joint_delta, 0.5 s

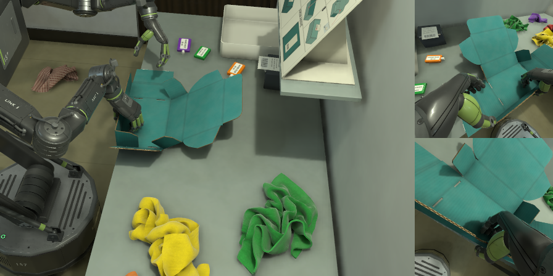R joints 71 26 -90 106 49 -83 83, 440 -37 820, -25 1 -97, 97 -1 -25, 32, tips 15 21 124, 21 66 124, 4 71 123, -12 68 121, -28 70 109. L joints 40 40 -23 97 76 -87 34, 487 184 925, -37 -52 -77, -93 22 30, 73, tips 15 -3 124, 21 -91 126, 4 -91 125, -12 -91 122, -27 -90 109. Torso joints 395. Base. Camera 746 -1184 2028, -2 68 -74, 100 7 4

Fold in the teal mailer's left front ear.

R493499495493504504496504t500501500i500507502m500502502r500500500l500500500 L450540494618458578290501m500500500r500500500l499497499
